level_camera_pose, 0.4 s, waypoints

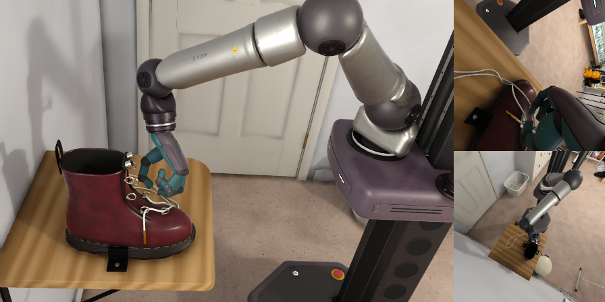R -88 629 696, -46 80 -38, 89 42 -17, 4, tips 18 33 107, 18 61 108, 6 44 74, -10 40 66, -22 39 60. Base. Camera 748, 6 59 81, 99 -11 0
R478657424454580462589542483004t500500500i500500500m500500500r500500500l500500500 B500500500

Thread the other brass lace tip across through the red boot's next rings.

R475662426475566429597513479005
